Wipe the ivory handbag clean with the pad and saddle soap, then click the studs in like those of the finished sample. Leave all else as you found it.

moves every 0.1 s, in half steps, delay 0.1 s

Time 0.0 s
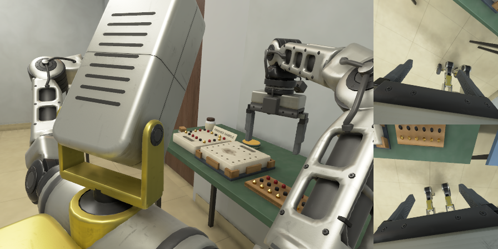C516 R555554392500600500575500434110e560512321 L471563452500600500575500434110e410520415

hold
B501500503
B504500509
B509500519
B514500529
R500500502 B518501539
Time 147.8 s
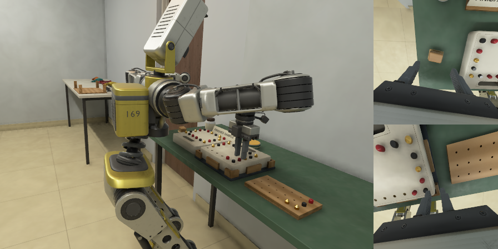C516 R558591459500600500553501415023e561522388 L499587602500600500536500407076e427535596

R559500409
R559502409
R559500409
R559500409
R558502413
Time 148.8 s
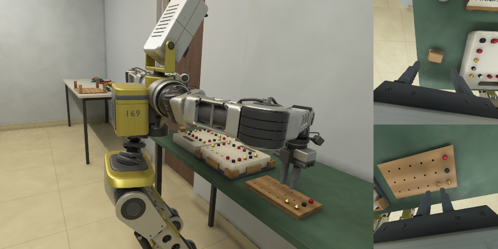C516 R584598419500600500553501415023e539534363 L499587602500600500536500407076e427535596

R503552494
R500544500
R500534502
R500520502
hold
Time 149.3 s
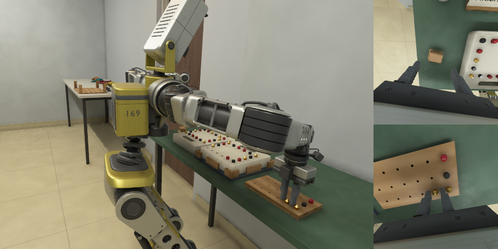C516 R585609418500600500553500415023e541535364 L499587602500600500536500407076e427535596

hold
hold
R500498500500500500477
hold
hold
hold
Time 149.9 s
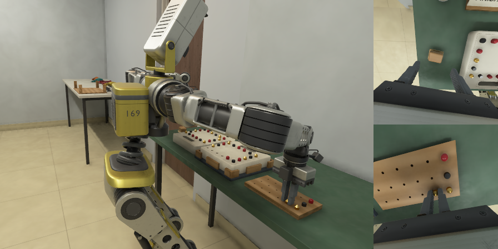C516 R585609418500600500553500415012e541535364 L499587602500600500536500407076e427535596

hold
R500492500
R500478500
R500458500
R500442502
R494440511e498484502
R483450525
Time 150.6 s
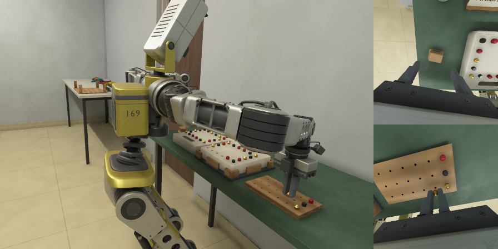C516 R585599419500600500553500415012e539534363 L499587602500600500536500407076e427535596

R472462544
R461476562
R452488577
R447496584
R444500586e550468551
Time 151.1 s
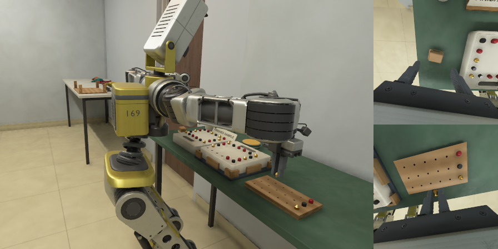C516 R575591434500600500553500415012e547529369 L499587602500600500536500407076e427535596

R444500588
R444498588
R444500588
R444500586
R444500586
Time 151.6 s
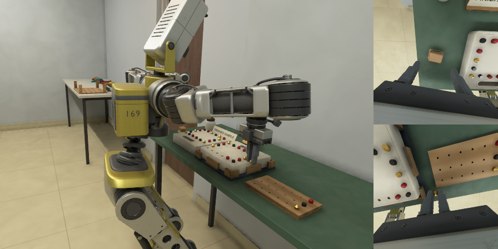C516 R560591457500600500553500415012e561521389 L499587602500600500536500407076e427535596

R444500588e542478605
R446500586e534476608
R452500577e523482598
R461500562
R472504546
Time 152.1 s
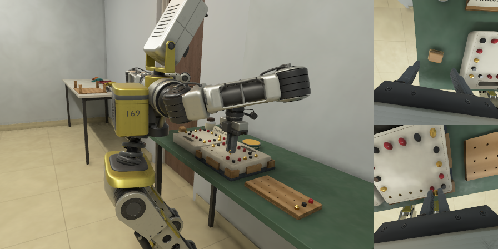C516 R546591478500600500553500415012e569517415 L499587602500600500536500407076e427535596

R481508529
R489516516
R494522509
R499522504
R500518500
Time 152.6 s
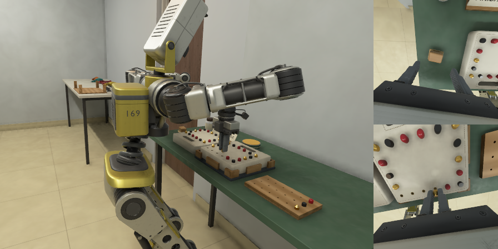C516 R542595484500600500553500415012e571519422 L499587602500600500536500407076e427535596

R500512498
R500510500
R500508500
R500508500
hold
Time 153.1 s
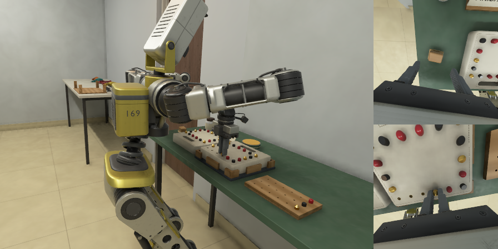C516 R542598484500600500553500415012e571520422 L499587602500600500536500407076e427535596

R500504500
hold
hold
R500500500500500500510
R500500500500500500509
hold
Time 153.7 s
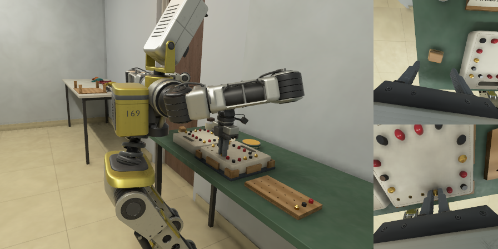C516 R542599484500600500553500415022e571521422 L499587602500600500536500407076e427535596

hold
R500498500
R500484500
R500470500
R500476500
hold
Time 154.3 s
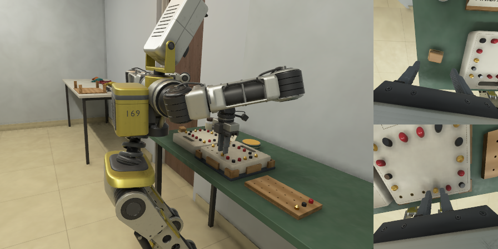C516 R542594484500600500553500415021e571518421 L499587602500600500536500407076e427535596

hold
R502500500500500500479
hold
R500500500
hold
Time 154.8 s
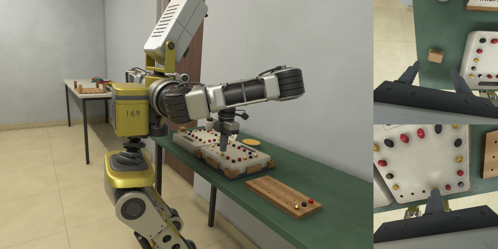C516 R542594484500600500553500415000e571518421 L499587602500600500536500407076e427535596

R500502500
R500512500
R500524500
R500530500e503510509
R500532500
R500532500
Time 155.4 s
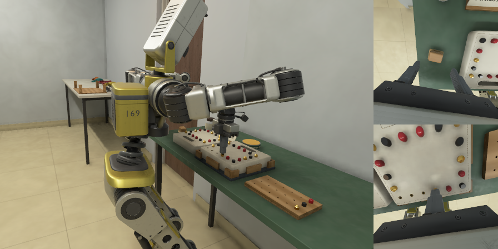C516 R542596484500600501553500415000e571519422 L498586602500600500536500407076e427535596

hold
hold
hold
R500508500
R502484498500500502523
R508474489
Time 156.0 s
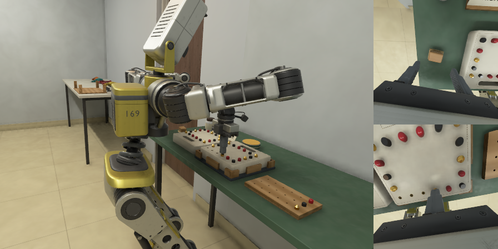C516 R542596484500600500553500415000e571519421 L499587602500600500536500407076e427535596

R516474476
R532486459
R547492443
R555496431e478504407
R560498423
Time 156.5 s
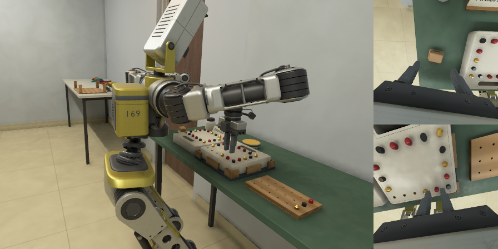C516 R550592474500600500553501415023e567518404 L499587602500600500536500407076e427535596

R563500420
R565500420
R563502422
R563502422
R563500420e456514439
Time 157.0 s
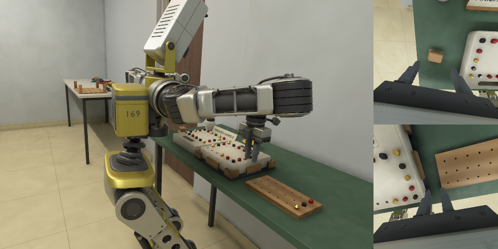C516 R567592454499600501553501415023e557525381 L499587602500600500536500407076e427535596

R565500420
R565500422
R563502420
R563500420
R563502422
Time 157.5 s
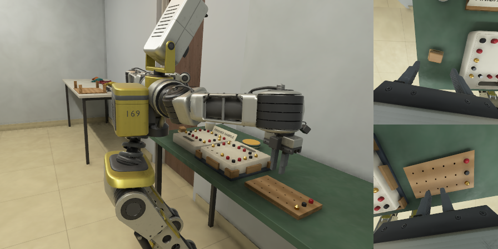C516 R584592432499600501553501415023e547529369 L499587602500600500536500407076e427535596

R555508433
R547518443
R534534457
R523550472
R511554486e509502508
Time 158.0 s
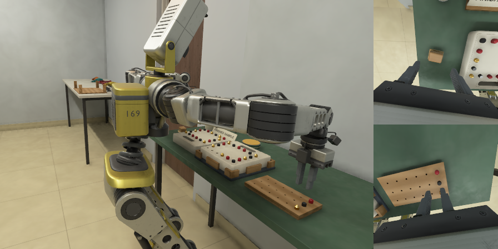C516 R596597417499600500553501415023e545532367 L499587602500600500536500407076e427535596

R503552496
R500542502
R500534500
R500520500
hold
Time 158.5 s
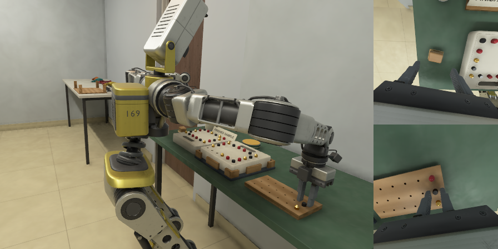C516 R597608416500600500553500415023e546533368 L499587602500600500536500407076e427535596

hold
hold
R500500500500502500477
hold
hold
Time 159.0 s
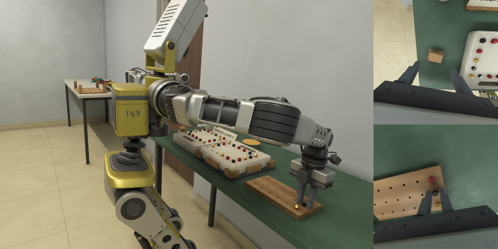C516 R597609416500600500552500415012e546533368 L499587602500600500536500407076e427535596

hold
R500498500
R500490500
R500478500
R500458500
R500442502
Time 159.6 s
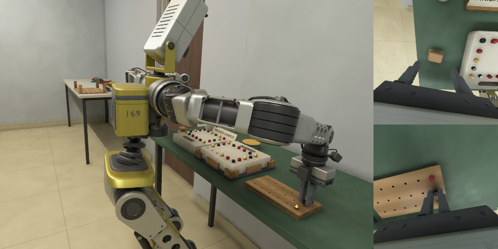C516 R597604416500600500552500415012e546532368 L499587602500600500536500407076e427535596

R492440513
R481448525
R466462545
R452476563
R442488577
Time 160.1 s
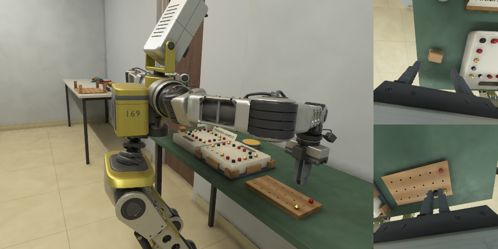C516 R590592425500600500552500415012e546530368 L499587602500600500536500407076e427535596

R434496584e528482527
R432500587e534476537
R432500587e539474545
R432500587
R432500587
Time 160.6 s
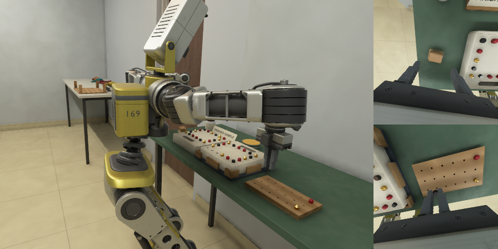C516 R572591448500600500552500415012e555524379 L499587602500600500536500407076e427535596

R432500587
R432500587
R432500587e542472595
R432500587
R434498588
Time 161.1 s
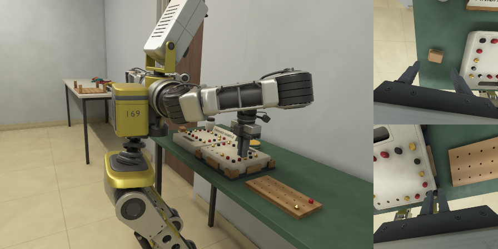C516 R554591471500600500552500415012e567518402 L499587602500600500536500407076e427535596

R434500586
R442500577
R450500564
R465502547
R476508530e498496544
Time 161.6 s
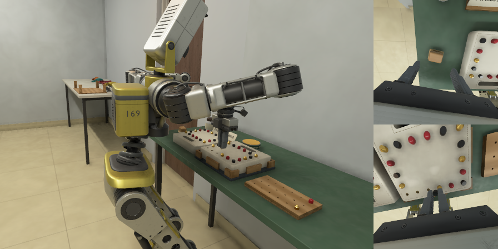C516 R539591489500600500552500415012e570516427 L499587602500600500536500407076e427535596

R487518516
R494524509
R497522504
R500516502
R500512500
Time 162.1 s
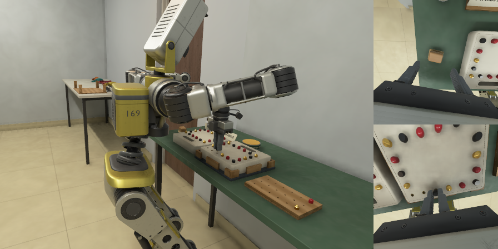C516 R537596492500600500552500415012e570518432 L499587602500600500536500407076e427535596

R500510498
R500508498
R500508500
hold
hold
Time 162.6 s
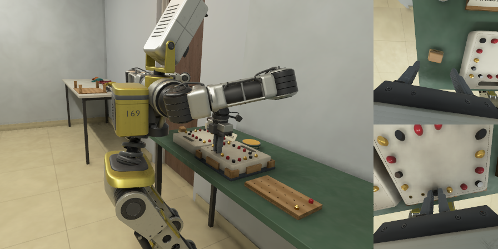C516 R537599492500600500552500415012e571519432 L499587602500600500536500407076e427535596

hold
R502500500500500500510
R502500500500500500509
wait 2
R498494500
R498482500
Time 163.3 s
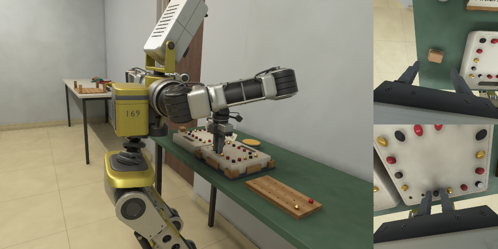C516 R538599492500600500552500415021e571519432 L499587602500600500536500407076e427535596

R500478500500500500479
hold
hold
R500500500
R500506500
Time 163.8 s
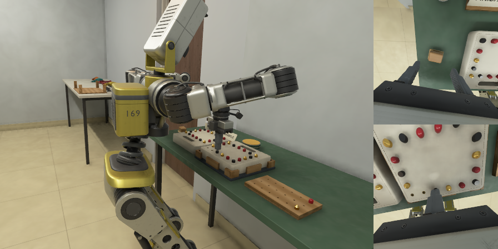C516 R538595492500600500552500415000e570518431 L499587602500600500536500407076e427535596

R500518500
R500528500
R500530500
R498532500
hold
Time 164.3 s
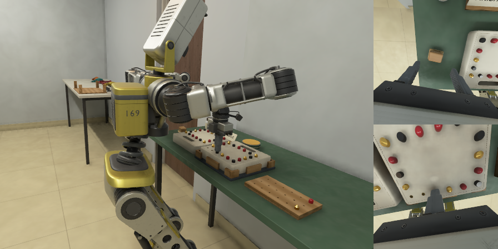C516 R538597492500600501552500415000e571519432 L499586602500600500536500407076e427534596

hold
hold
hold
R500504500
R501478496500498502523
R506466487
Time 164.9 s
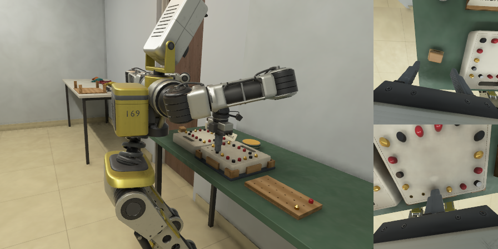C516 R538596492500600500553500415000e571519431 L499587602500600500536500407076e427535596

R515470472500500500500e495476460
R531484453
R544492435
R553496418
R557500409
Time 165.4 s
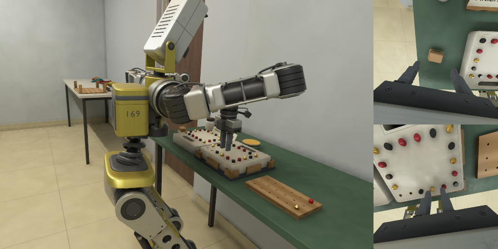C516 R547591478499600500553500415023e569517412 L499587602500600500536500407076e427535596

R559500407
R559500407e458518391
R559500407e450516394
R559500407
R559502407
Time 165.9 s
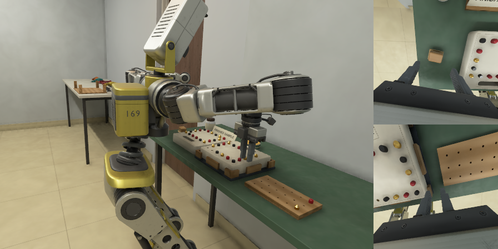C516 R562591453499600500553501415023e557523382 L499587602500600500536500407076e427535596

R561502407
R561500407
R559500407
R559500407
R559502409
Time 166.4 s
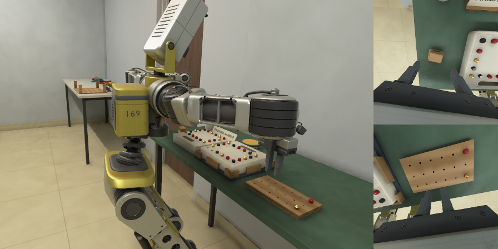C516 R578591428499600500553501415023e543531366 L499587602500600500536500407076e427535596

R553508418
R545518431
R533536451
R520550467
R509554483
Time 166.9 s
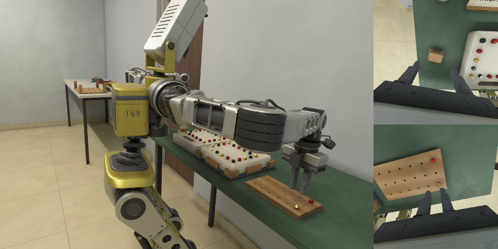C516 R589599412499600500553500415023e538535362 L499587602500600500536500407076e427535596

R503550494
R502544502e507498507
R502534502e507496505
R500518500e504498503
hold
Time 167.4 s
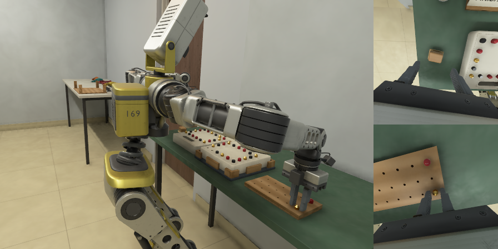C516 R589609411499600500553500415023e539535363 L499587602500600500536500407076e427535596

R500500500
hold
R500500500500500500477
hold
hold
hold
